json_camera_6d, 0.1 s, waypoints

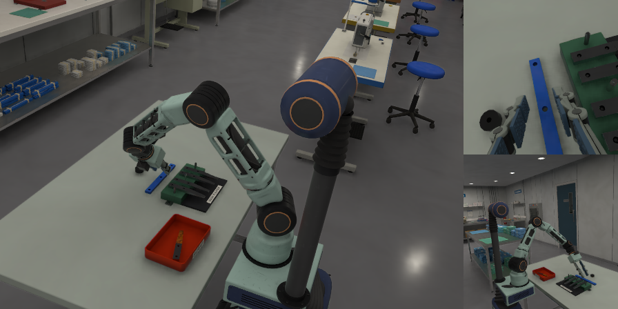R -253 49 1659, 14 33 93, 93 27 -23, 38. Base. Camera 1828, 12 -85 -51
{"arm": {"position": [-0.253, 0.049, 1.659], "rotation": [0.328, -0.905, 0.270, 0.935, 0.270, -0.232], "gripper": 0.038}, "base": [0.000, 0.000, 0.000]}

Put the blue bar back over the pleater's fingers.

{"arm": {"position": [-0.256, 0.070, 1.672], "rotation": [0.332, -0.905, 0.267, 0.933, 0.274, -0.232], "gripper": 0.038}, "base": [0.000, -0.001, 0.000]}
